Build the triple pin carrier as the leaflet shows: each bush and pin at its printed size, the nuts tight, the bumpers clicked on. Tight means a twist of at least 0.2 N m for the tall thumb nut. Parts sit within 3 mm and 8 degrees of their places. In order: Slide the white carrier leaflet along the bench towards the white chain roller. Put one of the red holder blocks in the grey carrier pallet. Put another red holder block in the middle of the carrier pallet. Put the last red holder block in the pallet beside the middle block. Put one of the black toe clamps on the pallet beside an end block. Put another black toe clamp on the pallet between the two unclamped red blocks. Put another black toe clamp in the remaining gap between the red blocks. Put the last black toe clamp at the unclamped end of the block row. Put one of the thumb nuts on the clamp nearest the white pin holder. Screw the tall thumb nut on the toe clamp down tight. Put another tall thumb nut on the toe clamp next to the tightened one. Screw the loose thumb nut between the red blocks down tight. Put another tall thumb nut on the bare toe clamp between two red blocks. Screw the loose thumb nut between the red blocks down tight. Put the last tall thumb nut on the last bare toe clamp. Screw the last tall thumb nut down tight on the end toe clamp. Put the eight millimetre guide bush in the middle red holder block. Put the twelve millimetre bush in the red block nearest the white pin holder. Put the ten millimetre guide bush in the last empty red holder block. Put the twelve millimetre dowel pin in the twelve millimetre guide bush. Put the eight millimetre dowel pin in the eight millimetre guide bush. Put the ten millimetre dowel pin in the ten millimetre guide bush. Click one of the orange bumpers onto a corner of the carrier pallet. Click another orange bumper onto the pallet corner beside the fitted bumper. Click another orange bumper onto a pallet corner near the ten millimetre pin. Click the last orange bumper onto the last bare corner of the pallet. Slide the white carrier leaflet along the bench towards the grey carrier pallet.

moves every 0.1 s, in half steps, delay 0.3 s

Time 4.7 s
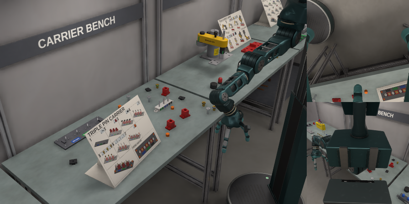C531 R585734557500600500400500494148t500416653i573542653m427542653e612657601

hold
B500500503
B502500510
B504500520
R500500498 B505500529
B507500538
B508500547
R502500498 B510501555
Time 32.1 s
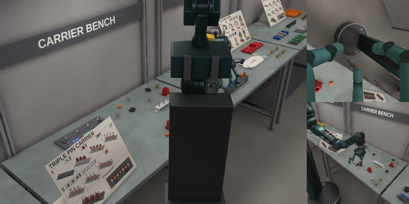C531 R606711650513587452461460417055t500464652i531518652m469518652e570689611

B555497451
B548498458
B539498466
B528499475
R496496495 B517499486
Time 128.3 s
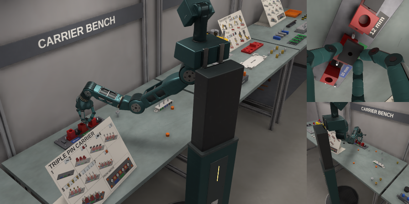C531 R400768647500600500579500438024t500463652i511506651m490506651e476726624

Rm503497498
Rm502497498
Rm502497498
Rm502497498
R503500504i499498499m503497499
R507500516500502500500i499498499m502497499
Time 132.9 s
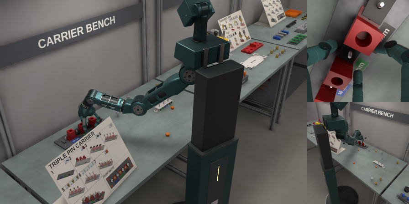C531 R401780650500600503577502436066t500454652i534520653m466520652e479729625

R500474500497500501500t500503500
R500456500496500500500
R502448501496500500500
R502450501
R500470500
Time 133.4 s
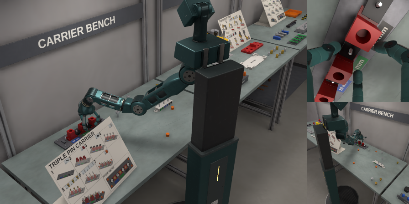C531 R401776650499600501577501436063t500460653i534520653m466520652e479729625

R498490499
hold
R500500500
hold
hold
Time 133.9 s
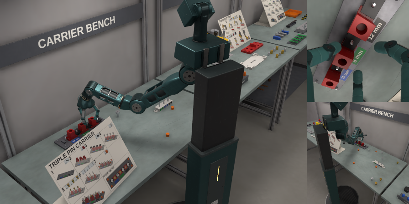C531 R401768650500600500577500436063t500460653i534520653m466520652e477726626

B501500502
B508500513
B519501530
R496502500 B529501547
B536502555
B538502559
B536502556
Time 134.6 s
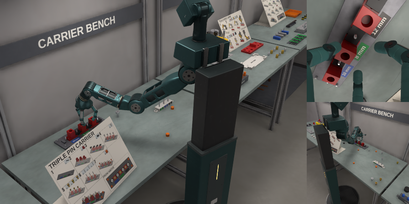C531 R397767646499600500580501440063t500460653i534520653m466520652e474726625

B530501547
B520501532
B509500515
R504496501
hold
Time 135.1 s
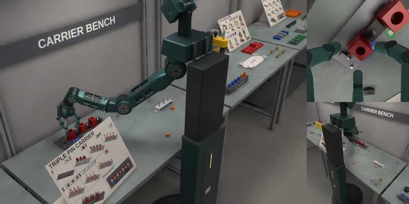C531 R377768628500600500590500457063t500460653i534520653m466520652e457726623

R503498500
hold
hold
hold
hold
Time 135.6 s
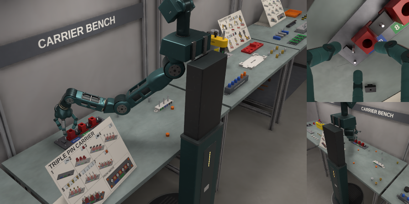C531 R375767625499600500591500460063t500460653i534520653m466520652e455726623

hold
R501496496499510499500
R501496490499524496500
R503496480500546494500
R507498470500566494500
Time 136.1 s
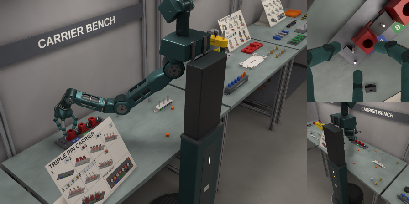C531 R375768625500600500592500460063t500460653i534520653m466520652e455726623

R510498465501580499500
R514498463503586500500
R514498463501590501500
R516498465500590506500
R514498466497590508500
